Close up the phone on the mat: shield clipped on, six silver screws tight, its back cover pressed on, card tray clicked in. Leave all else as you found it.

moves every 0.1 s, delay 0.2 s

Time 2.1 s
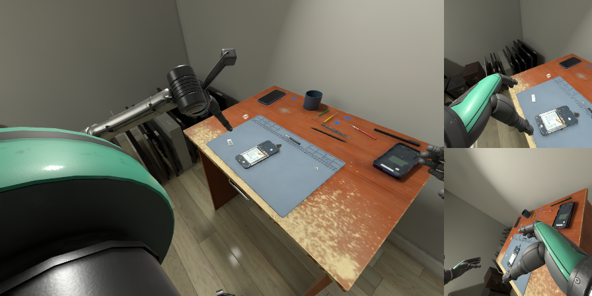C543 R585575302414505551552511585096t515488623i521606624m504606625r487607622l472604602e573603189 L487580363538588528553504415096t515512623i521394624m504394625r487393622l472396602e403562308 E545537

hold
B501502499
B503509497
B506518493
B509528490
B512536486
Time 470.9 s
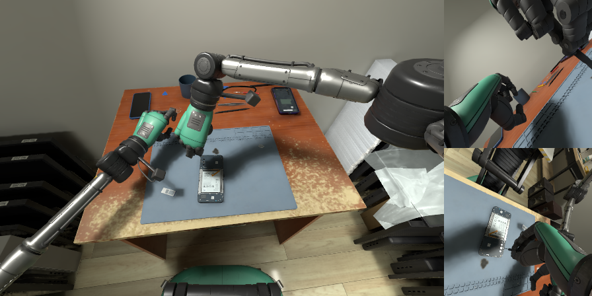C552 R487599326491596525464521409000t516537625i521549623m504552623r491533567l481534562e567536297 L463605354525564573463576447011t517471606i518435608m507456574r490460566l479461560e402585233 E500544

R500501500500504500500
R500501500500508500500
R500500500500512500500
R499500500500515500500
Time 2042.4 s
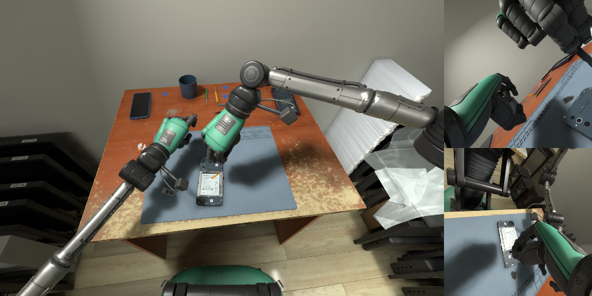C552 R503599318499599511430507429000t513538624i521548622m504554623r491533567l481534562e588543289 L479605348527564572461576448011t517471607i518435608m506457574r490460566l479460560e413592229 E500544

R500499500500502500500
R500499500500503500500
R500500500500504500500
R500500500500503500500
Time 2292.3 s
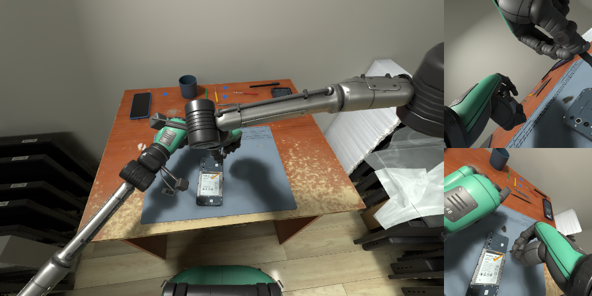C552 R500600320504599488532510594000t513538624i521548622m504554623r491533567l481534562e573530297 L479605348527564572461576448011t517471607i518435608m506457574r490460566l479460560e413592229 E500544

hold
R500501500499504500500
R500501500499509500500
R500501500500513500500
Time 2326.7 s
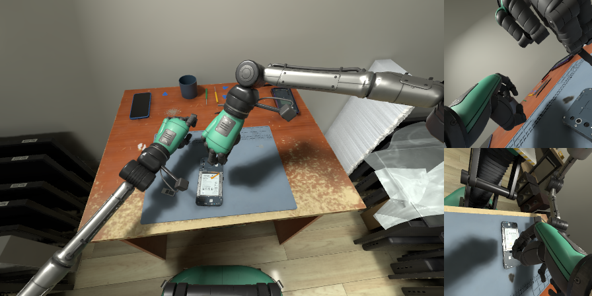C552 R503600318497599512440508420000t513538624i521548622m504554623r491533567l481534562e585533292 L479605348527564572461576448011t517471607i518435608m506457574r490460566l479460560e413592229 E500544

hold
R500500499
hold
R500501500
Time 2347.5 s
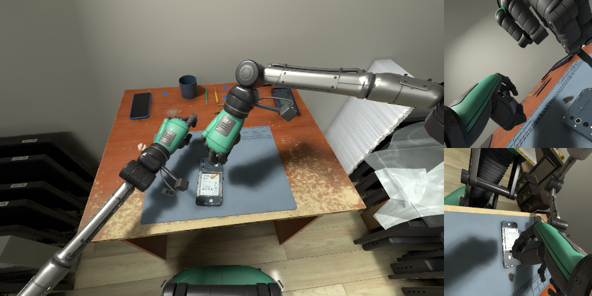C552 R503600318497599512440508420000t513538624i521548622m504554623r491533567l481534562e586534292 L479605348527564572461576448011t517471607i518435608m506457574r490460566l479460560e413592229 E500544

hold
hold
R500500499500502500500
R500500499500504500500
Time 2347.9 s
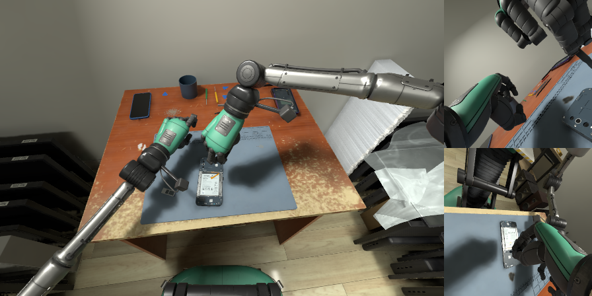C552 R503599318497599512438508422000t513538624i521548622m504554623r491533567l481534562e586534292 L479605348527564572461576448011t517471607i518435608m506457574r490460566l479460560e413592229 E500544

hold
hold
hold
R500500500499502500500
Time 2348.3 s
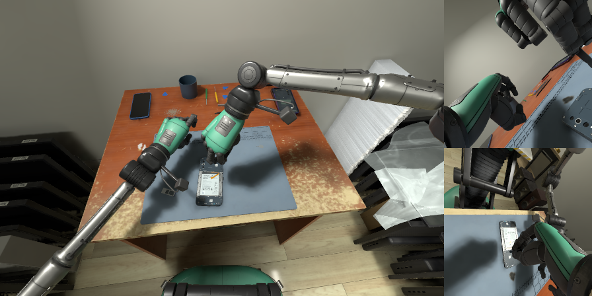C552 R503600318497599512435508424000t513538624i521548622m504554623r491533567l481534562e587534292 L479605348527564572461576448011t517471607i518435608m506457574r490460566l479460560e413592229 E500544

R500500500499504500500
R500500500500503500500
hold
hold
R500499500500502500500
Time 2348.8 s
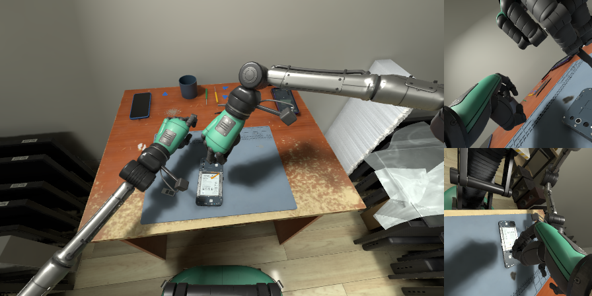C552 R503600318498599512432507427000t513538624i521548622m504554623r491533567l481534562e587534291 L479605348527564572461576448011t517471607i518435608m506457574r490460566l479460560e413592229 E500544

R500499500500504500500
hold
R500500499
hold
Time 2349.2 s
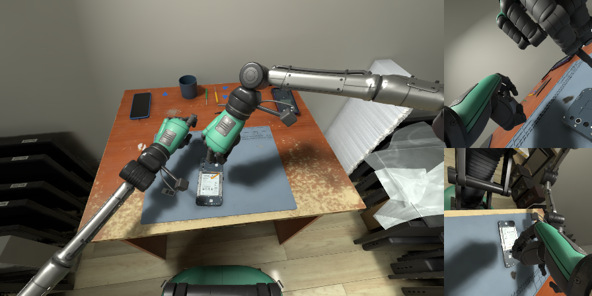C552 R503600318498599512430507429000t513538624i521548622m504554623r491533567l481534562e588534291 L479605348527564572461576448011t517471607i518435608m506457574r490460566l479460560e413592229 E500544

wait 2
R500500500
hold
R500501500
hold
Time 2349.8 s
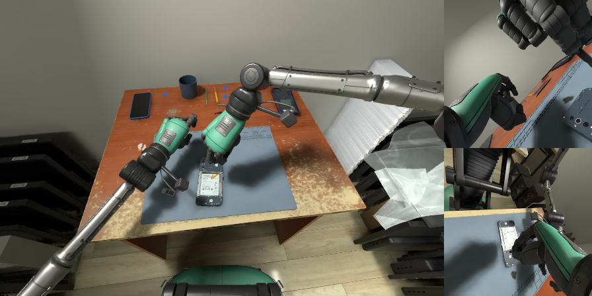C552 R503600318498599512430507429000t513538624i521548622m504554623r491533567l481534562e588534291 L479605348527564572461576448011t517471607i518435608m506457574r490460566l479460560e413592229 E500544

hold
hold
hold
hold
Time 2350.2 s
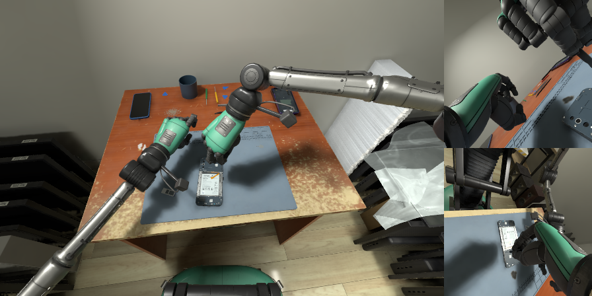C552 R503600318498599512430507429000t513538624i521548622m504554623r491533567l481534562e588534291 L479605348527564572461576448011t517471607i518435608m506457574r490460566l479460560e413592229 E500544

R500499500
R500498500
R500498500500501500500
R500499499500502500500e501496500
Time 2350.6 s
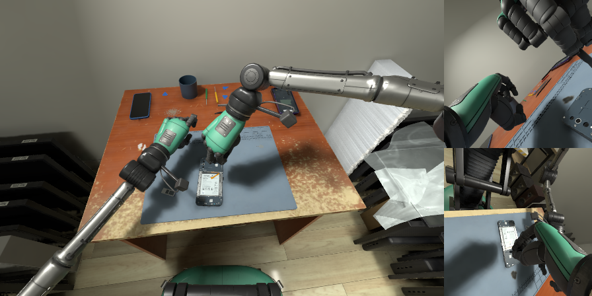C552 R503600318498599512430507429000t513538624i521548622m504554623r491533567l481534562e588534291 L479605348527564572461576448011t517471607i518435608m506457574r490460566l479460560e413592229 E500544

R499500499500504500500
R499500500500504500500
R500500501500503500500
hold
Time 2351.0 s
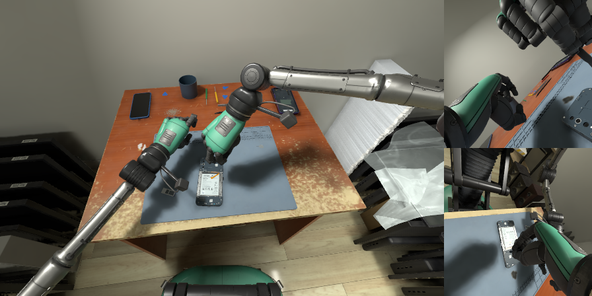C552 R503600318499599512427507432000t513538624i521548622m504554623r491533567l481534562e589533291 L479605348527564572461576448011t517471607i518435608m506457574r490460566l479460560e413592229 E500544

hold
hold
R500499499500502500500
R500499499500504500500
hold
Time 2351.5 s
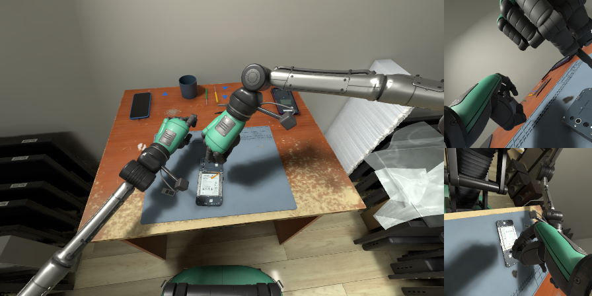C552 R503600318499599512426507434000t513538624i521548622m504554623r491533567l481534562e589533291 L479605348527564572461576448011t517471607i518435608m506457574r490460566l479460560e413592229 E500544

hold
hold
R499500500500501500500
hold
R500499500500497500500
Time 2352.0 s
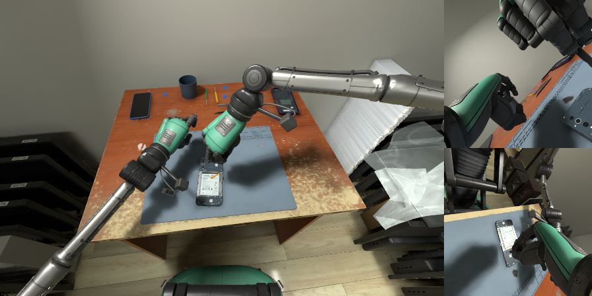C552 R503599318499599512424507436000t513538624i521548622m504554623r491533567l481534562e590533290 L479605348527564572461576448011t517471607i518435608m506457574r490460566l479460560e413592229 E500544

R501498500500492500500
R501498500500484500500
R501499501500477500500
R501500502501467500500e477501510
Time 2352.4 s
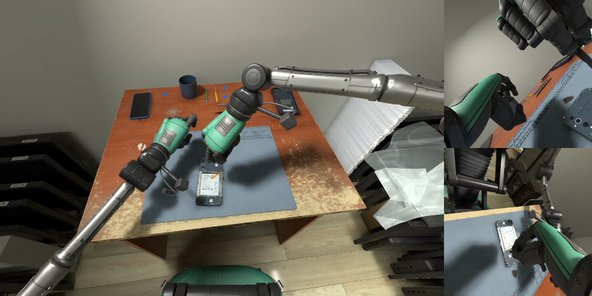C552 R503599318499599512428507431000t513538624i521548622m504554623r491533567l481534562e588533291 L479605348527564572461576448011t517471607i518435608m506457574r490460566l479460560e413592229 E500544

R502500502501461500500
R501499502501463500500
R501499502500471500500
Re488498503
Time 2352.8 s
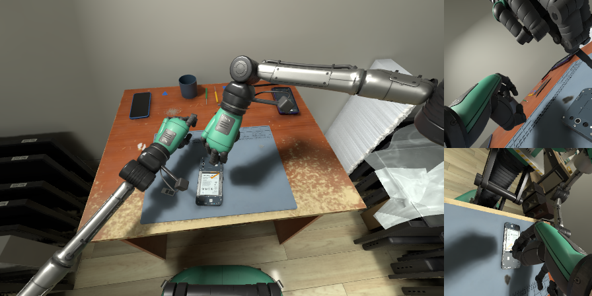C552 R503599319492599511472508404000t513538624i521548622m504554623r491533567l481534562e578534295 L479605348527564572461576448011t517471607i518435608m506457574r490460566l479460560e413592229 E500544

R500501500500498500500
R500501499500505500500
R500502499500507500500
hold
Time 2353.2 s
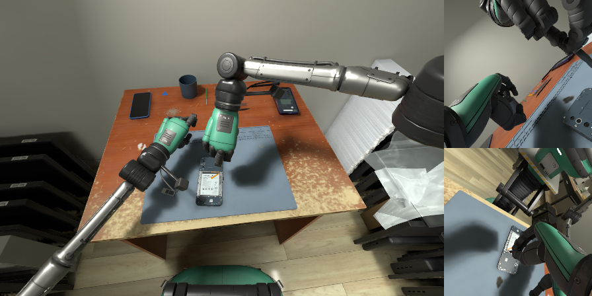C552 R503599319491599509483508402000t513538624i521548622m504554623r491533567l481534562e576534296 L479604348527564572461576448011t517471607i518435608m506457574r490460566l479460560e413592229 E500544

hold
hold
R500500499500502500500
R501500499500504500500
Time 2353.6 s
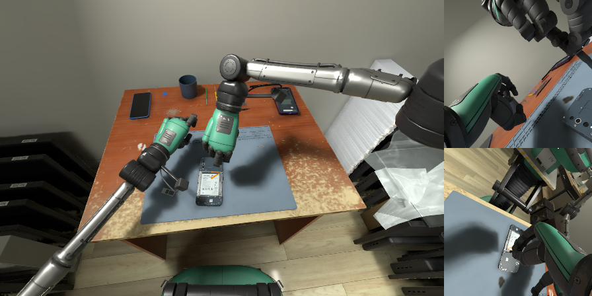C552 R503599319491599510478508403000t513538624i521548622m504554623r491533567l481534562e577534295 L479605348527564572461576448011t517471607i518435608m506457574r490460566l479460560e413592229 E500544

hold
hold
hold
R500500500
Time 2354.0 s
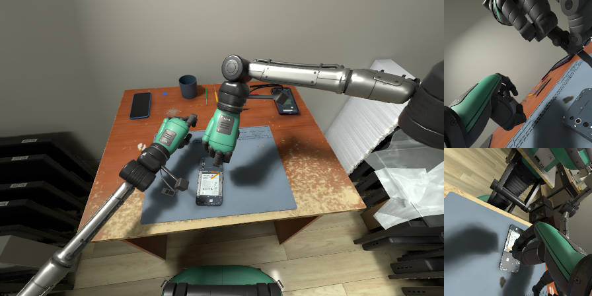C552 R503600319492599510475508404000t513538624i521548622m504554623r491533567l481534562e578534295 L479605348527564572461576448011t517471607i518435608m506457574r490460566l479460560e413592229 E500544

hold
hold
R500500500
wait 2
R500501500
hold
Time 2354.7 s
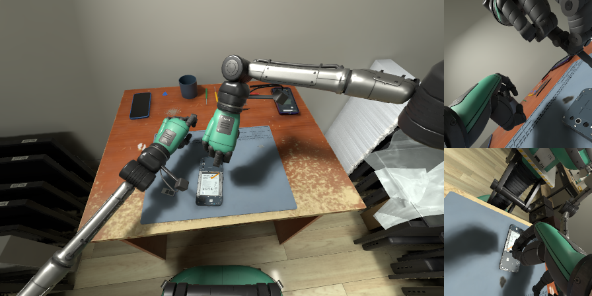C552 R503600319492599510475508404000t513538624i521548622m504554623r491533567l481534562e578534295 L479605348527564572461576448011t517471607i518435608m506457574r490460566l479460560e413592229 E500544

hold
R500501500500501500500
R500501500500504500500
R500501499500507500500
R500501499500511499500
R500501499500514499500e510497497
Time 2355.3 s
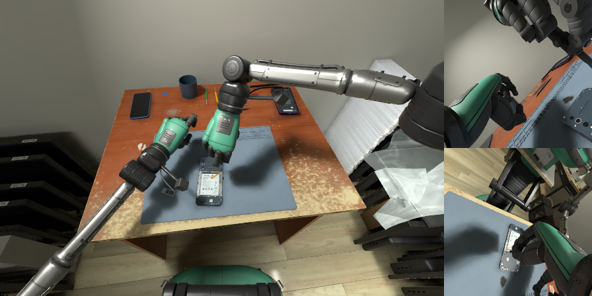C552 R503600319492599511470508405000t513538624i521548622m504554623r491533567l481534562e579535295 L479605348527564572461576448011t517471607i518435608m506457574r490460566l479460560e413592229 E500544

R500501499499516500500
R500501499499516500500
R499500499500516500500
R499501499500515500500
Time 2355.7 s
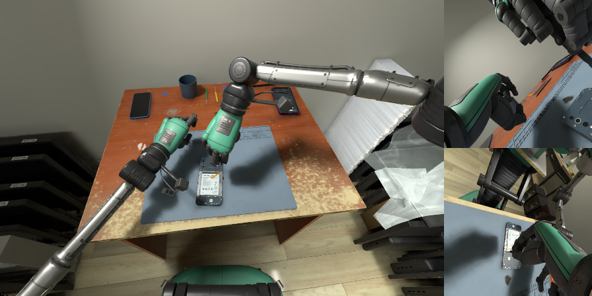C552 R503600318495599511452507413000t513538624i521548622m504554623r491533567l481534562e583534293 L479605348527564572461576448011t517471607i518435608m506457574r490460566l479460560e413592229 E500544

R499501499500513500500
R500501499499511500500
hold
R500501500
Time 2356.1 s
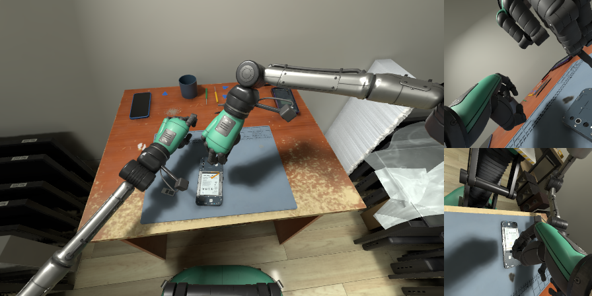C552 R503600318497599512437508423000t513538624i521548622m504554623r491533567l481534562e586534292 L479604348527564572461576448011t517471607i518435608m506457574r490460566l479460560e413592229 E500544

hold
hold
R500501500500504500500
R501501500500509500500e506496498
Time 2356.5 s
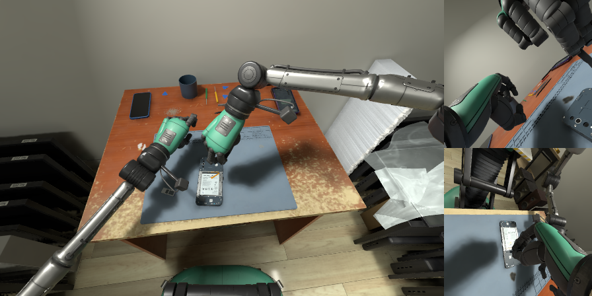C552 R503600318497599512435507424000t513538624i521548622m504554623r491533567l481534562e587534292 L479605348527564572461576448011t517471607i518435608m506457574r490460566l479460560e413592229 E500544

R501501500500514500500
R500500500500516500500
R499501500500518500500
R498501499499518500500
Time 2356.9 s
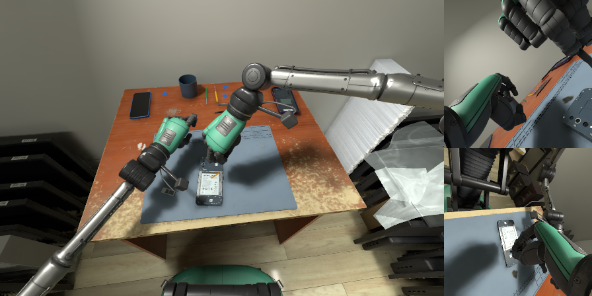C552 R503600318499599512424507436000t513538624i521548622m504554623r491533567l481534562e590532290 L479604348527564572461576448011t517471607i518435608m506457574r490460566l479460560e413592229 E500544

R499501499499518499500
R499500499500517499500e507492496
R499501500500515500500
R499501500500512500500
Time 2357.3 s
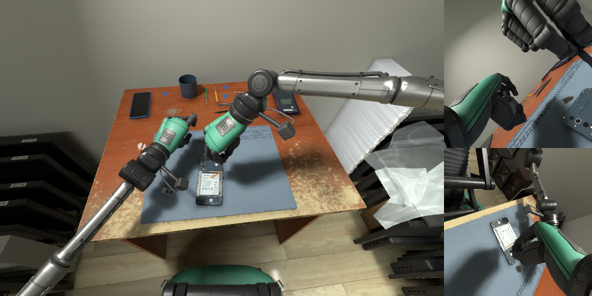C552 R503599318503599511409508459000t513538624i521548622m504554623r491533567l481534562e593531289 L479604348527564572461576448011t517471607i518435608m506457574r490460566l479460560e413592229 E500544

R499501499500507500500
R500500499500503500500
hold
hold
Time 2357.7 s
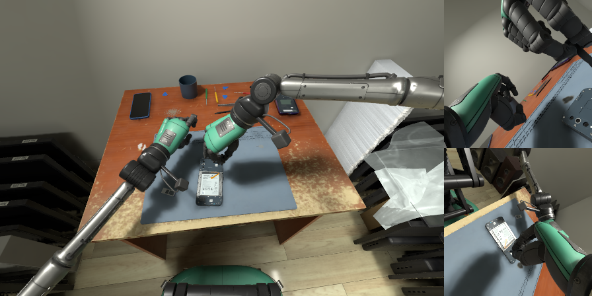C552 R502600318504599511406507467000t513538624i521548622m504554623r491533567l481534562e594530288 L479605348527564572461576448011t517471607i518435608m506457574r490460566l479460560e413592229 E500544

R500501500
R499500500
R498499500499501499500
R499498501499500499500
R500497501500496500500
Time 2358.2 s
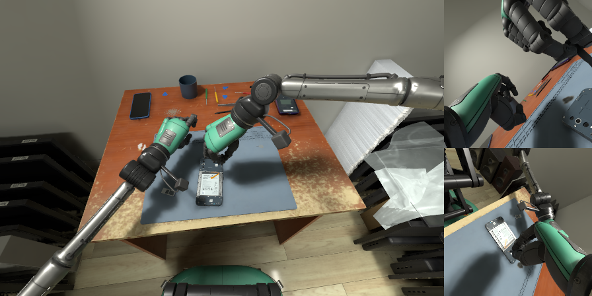C552 R502600317504599511406507467000t513538624i521548622m504554623r491533567l481534562e594530288 L479605348527564572461576448011t517471607i518435608m506457574r490460566l479460560e413592229 E500544

R501497500501488500500
R501498499500479500500
R501499500500470500500e485506508
R502500502500461500500
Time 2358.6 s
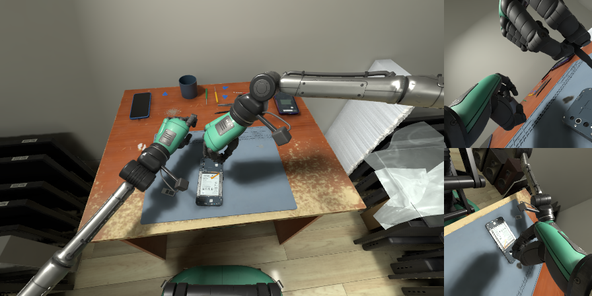C552 R502599318504599511410508458000t513538624i521548622m504554623r491533567l481534562e592531289 L479605348527564572461576448011t517471607i518435608m506457574r490460566l479460560e413592229 E500544

R502500502501455501500
R502500502501453501500e469504512
R502500502501457500500
R502499502501464500500
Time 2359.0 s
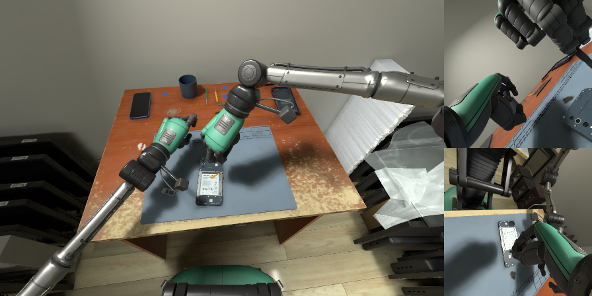C552 R503599318495599512452508413000t513538624i521548622m504554623r491533567l481534562e583534293 L479604348527564572461576448011t517471607i518435608m506457574r490460566l479460560e413592229 E500544

R501500501500476500500
R500501501500491500500
R500502500500502499500
R500501499500507499500
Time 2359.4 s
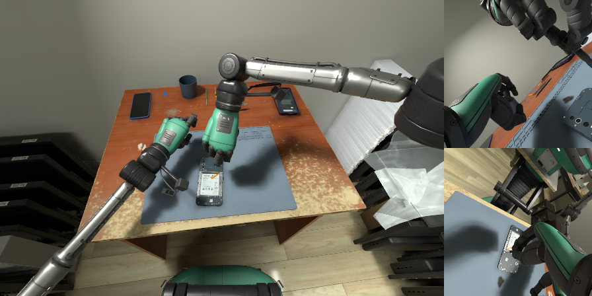C552 R503599319491599509485508401000t513538624i521548622m504554623r491533567l481534562e575534296 L479605348527564572461576448011t517471607i518435608m506457574r490460566l479460560e413592229 E500544

R500500499500506500500e505497499
R500500499
hold
hold
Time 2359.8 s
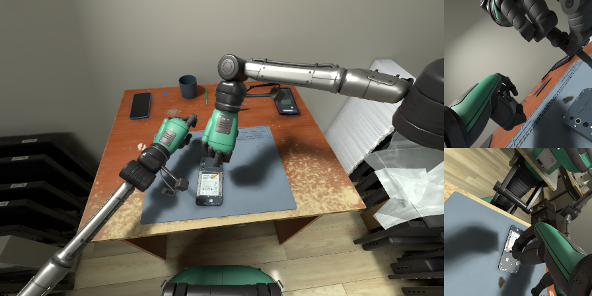C552 R503600319492599510478508403000t513538624i521548622m504554623r491533567l481534562e576534296 L479605348527564572461576448011t517471607i518435608m506457574r490460566l479460560e413592229 E500544

hold
R500499500500502500500
R500500500500504501500
R500500500
hold
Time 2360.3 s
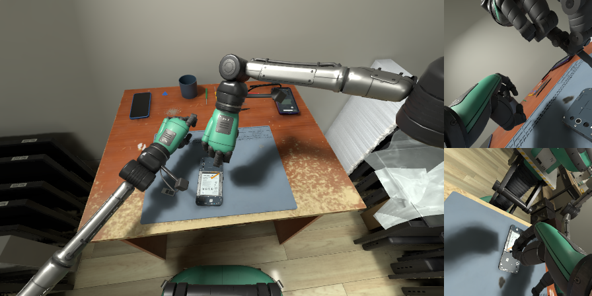C552 R503599319492599510476508403000t513538624i521548622m504554623r491533567l481534562e577534295 L479605348527564572461576448011t517471607i518435608m506457574r490460566l479460560e413592229 E500544

hold
R500500499500502500500
R500500499500503500500
R500499500500503500500
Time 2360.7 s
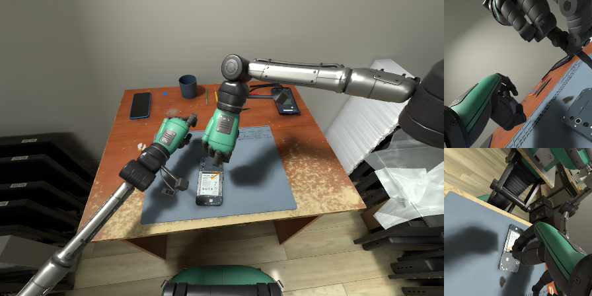C552 R503599319492599510474508404000t513538624i521548622m504554623r491533567l481534562e578534295 L479605348527564572461576448011t517471607i518435608m506457574r490460566l479460560e413592229 E500544

R500499500
hold
hold
R500500500500502500500
R501500500500504500500
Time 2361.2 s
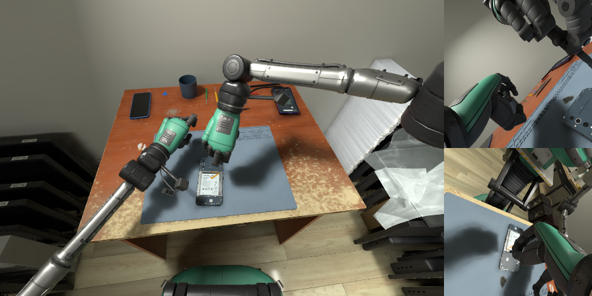C552 R503599319492599510471508405000t513538624i521548622m504554623r491533567l481534562e578534295 L479605348527564572461576448011t517471607i518435608m506457574r490460566l479460560e413592229 E500544

hold
hold
hold
R499500499500502500500
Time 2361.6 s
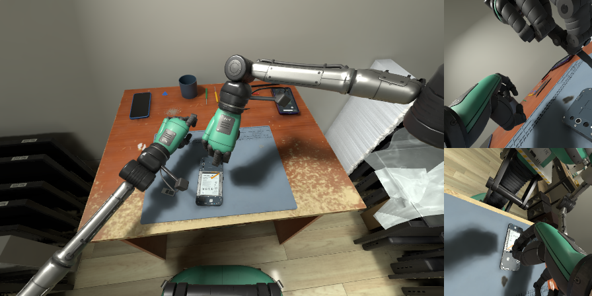C552 R504599319492599511468508406000t513538624i521548622m504554623r491533567l481534562e579534294 L479605348527564572461576448011t517471607i518435608m506457574r490460566l479460560e413592229 E500544

R499500499500503500500
R500500499500503500500
hold
R500499500
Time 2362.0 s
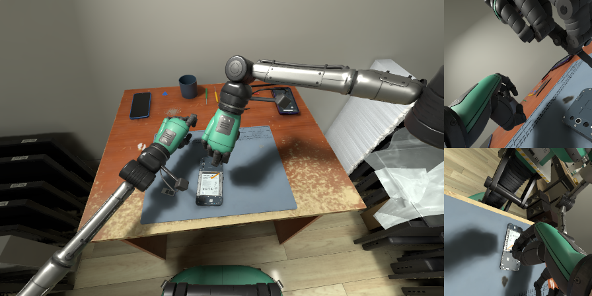C552 R503599319493599511465508407000t513538624i521548622m504554623r491533567l481534562e580534294 L479605348527564572461576448011t517471607i518435608m506457574r490460566l479460560e413592229 E500544

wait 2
R500500500500502500500
R500500500500503500500
R500500499500503500500
hold
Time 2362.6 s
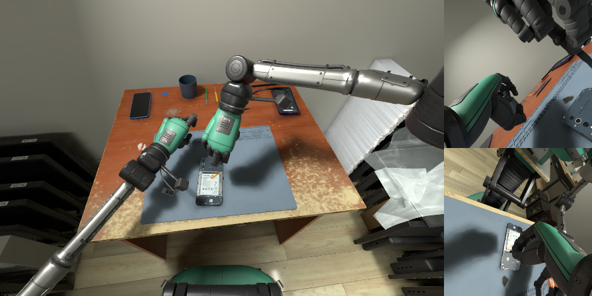C552 R503599319493599511463508408000t513538624i521548622m504554623r491533567l481534562e580534294 L479605348527564572461576448011t517471607i518435608m506457574r490460566l479460560e413592229 E500544

hold
hold
R500499500500502500500
R500499500500504500500
hold
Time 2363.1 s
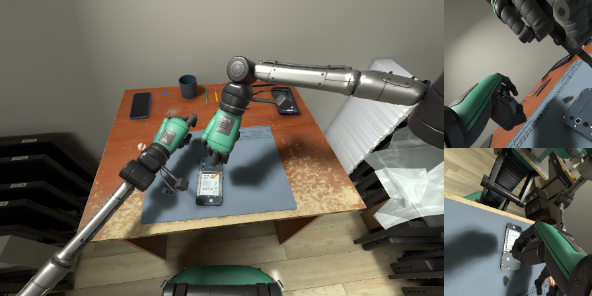C552 R503599318493599511461508408000t513538624i521548622m504554623r491533567l481534562e581534294 L479605348527564572461576448011t517471607i518435608m506457574r490460566l479460560e413592229 E500544

hold
R500500500500502500500
R500500500499503500500
R500500499499503500500
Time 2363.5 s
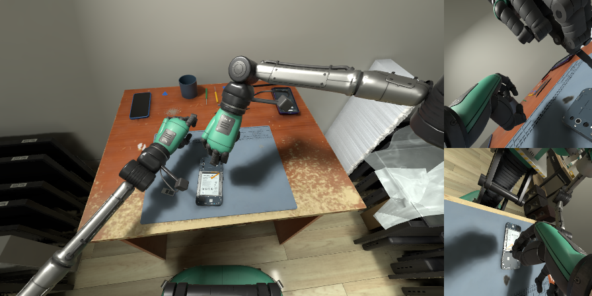C552 R503599319494599512457508410000t513538624i521548622m504554623r491533567l481534562e582534294 L479605348527564572461576448011t517471607i518435608m506457574r490460566l479460560e413592229 E500544

hold
hold
hold
R500499500501502500500
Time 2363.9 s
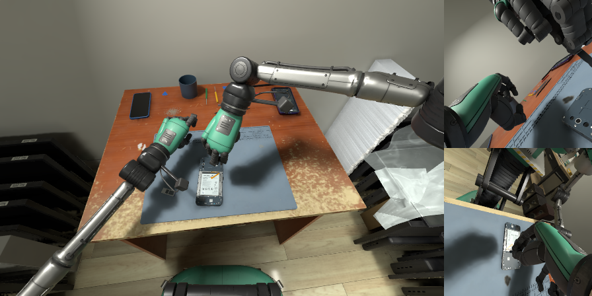C552 R503599318494599511455507411000t513538624i521548622m504554623r491533567l481534562e582534293 L479605348527564572461576448011t517471607i518435608m506457574r490460566l479460560e413592229 E500544

R500499500500503500500
R500500500500503500500
R500500500
hold
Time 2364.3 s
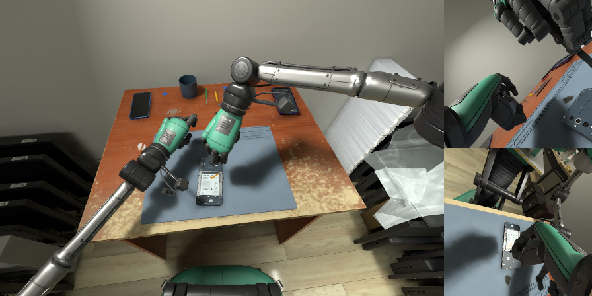C552 R503599318494599511452507412000t513538624i521548622m504554623r491533567l481534562e583534293 L479605348527564572461576448011t517471607i518435608m506457574r490460566l479460560e413592229 E500544

hold
R500500500
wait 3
R500500500
R500501500
R501501499
Re501496500
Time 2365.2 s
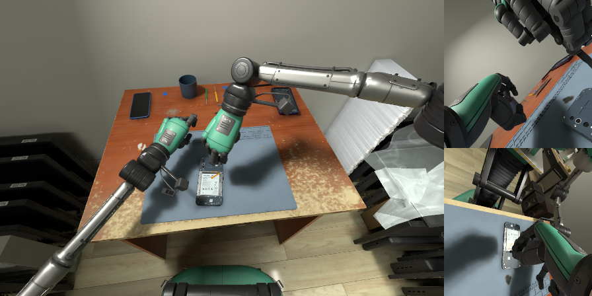C552 R503600318494599511452507413000t513538624i521548622m504554623r491533567l481534562e583535293 L479605348527564572461576448011t517471607i518435608m506457574r490460566l479460560e413592229 E500544

R500500500500504499500
R499500500500508499500
R499501499500511500500
R499501499500513500500
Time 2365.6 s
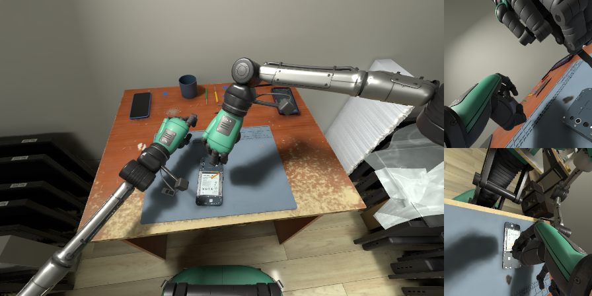C552 R503600318495599512449508414000t513538624i521548622m504554623r491533567l481534562e583533293 L479605348527564572461576448011t517471607i518435608m506457574r490460566l479460560e413592229 E500544

R500501499500515500500
R499501499499516500500
R499501500499516500500
R499501500500515500500e509496496
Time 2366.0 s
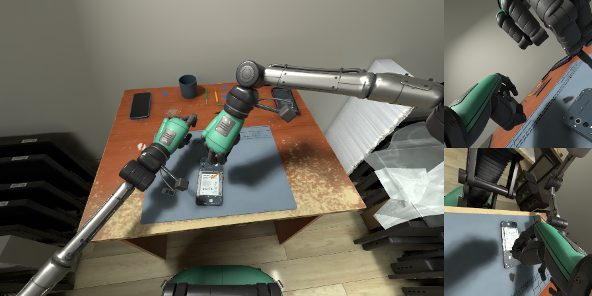C552 R503600318498599512434508425000t513538624i521548622m504554623r491533567l481534562e587533291 L479605348527564572461576448011t517471607i518435608m506457574r490460566l479460560e413592229 E500544

R499500499500513500500
R500500499500510500500
R500501500500506500500
hold
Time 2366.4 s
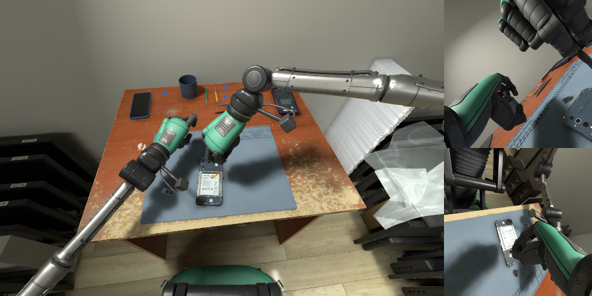C552 R503600318500599512421507439000t513538624i521548622m504554623r491533567l481534562e590532290 L479605348527564572461576448011t517471607i518435608m506457574r490460566l479460560e413592229 E500544

hold
hold
R500499500499501500500
R500498500
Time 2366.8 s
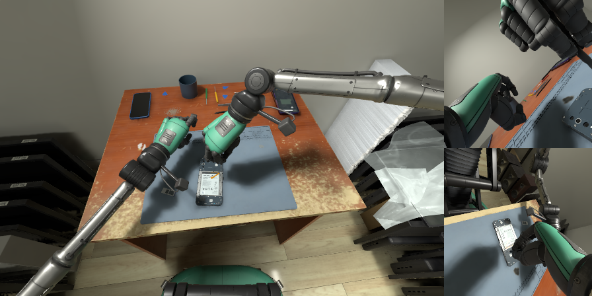C552 R503600318500599512419507442000t513538624i521548622m504554623r491533567l481534562e591532290 L479605348527564572461576448011t517471607i518435608m506457574r490460566l479460560e413592229 E500544

R500498500500498499500
R500497500500492500500
R500498500500482500500
R501499501500473500500e483502508
